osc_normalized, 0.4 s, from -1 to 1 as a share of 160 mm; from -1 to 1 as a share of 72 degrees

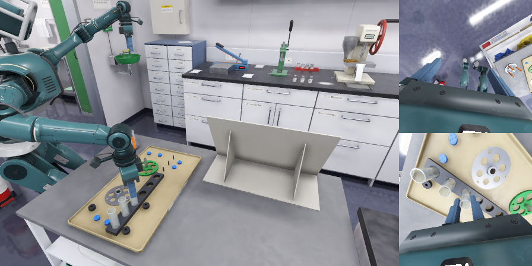R 380 -613 73, 0 1 -100, -8 100 1, 24. L 531 233 405, 0 0 -100, 0 -100 0, 110. Base. Camera 388 -1202 592, 33 81 -49, 92 -38 -2

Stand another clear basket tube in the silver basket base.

[-0.003, 0.000, 0.033, -0.002, -0.003, -0.001, 0.67, 0.000, 0.000, 0.000, 0.000, 0.000, 0.000, -1.00, 0.000, 0.000, 0.000]
